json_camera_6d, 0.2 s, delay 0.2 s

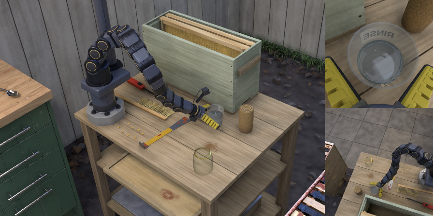R 211 38 1793, 85 30 42, 18 59 -79, 88. Camera 1178, -8 -79 -61
{"arm": {"position": [0.211, 0.038, 1.793], "rotation": [0.487, -0.750, -0.447, 0.184, 0.589, -0.787], "gripper": 0.088}}

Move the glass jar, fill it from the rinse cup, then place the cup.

{"arm": {"position": [0.212, 0.040, 1.794], "rotation": [0.487, -0.751, -0.446, 0.182, 0.587, -0.789], "gripper": 0.088}}
